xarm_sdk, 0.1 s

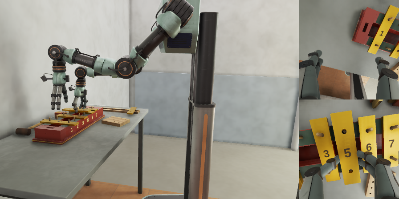R 605 -168 871, 11 -8 -99, -35 -94 3, 38, tips 0 -29 145, 12 25 146, -12 27 146. L 601 154 980, 0 0 -100, 0 -100 0, 126, tips 0 75 145, 12 -74 147, -12 -74 147. Base. Camera 234 1228 1222, -5 -98 -20, -100 4 2
right.set_servo_cartesian([604.7, -168.3, 870.6, 178.1, -7.6, -20.2])
right.set_gripper_position(257)
right.move_thumb(0.0, -29.1, 145.1)
right.move_index(11.5, 25.0, 146.4)
right.move_middle(-11.5, 27.3, 146.2)
left.set_servo_cartesian([601.0, 154.3, 980.5, -180.0, 0.1, 0.1])
left.set_gripper_position(850)
left.move_thumb(0.0, 75.1, 145.4)
left.move_index(11.5, -74.1, 146.5)
left.move_middle(-11.5, -74.1, 146.5)
base.move(0.0, 0.0, 0.0)

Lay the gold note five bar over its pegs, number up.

right.set_servo_cartesian([604.7, -168.6, 866.3, 178.4, -8.0, -20.2])
right.set_gripper_position(157)
right.move_thumb(0.0, -4.7, 136.6)
right.move_index(11.5, 4.7, 139.1)
right.move_middle(-11.5, 9.0, 140.6)
left.set_servo_cartesian([600.5, 154.2, 980.8, -180.0, 0.1, 0.1])
